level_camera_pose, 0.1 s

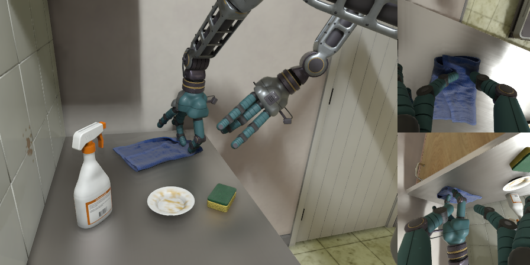R 132 391 998, -72 69 8, -20 -10 -98, 58, tips 0 -44 232, 37 164 207, 0 42 235, -37 164 206. L -19 517 1088, -6 99 8, 58 10 -81, 31, tips 0 32 232, 37 -164 207, 0 -27 234, -37 -164 207. Camera 553, 2 39 92, 100 -5 0
R533598500428569508480490402058t500500500i500500500m500500500r500500500 L495629522494599508558510419031t500500500i500500500m500500500r500500500

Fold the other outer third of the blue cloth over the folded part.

Rt500501500 L495629522494599508558510419038t500506502m500500501r500499500
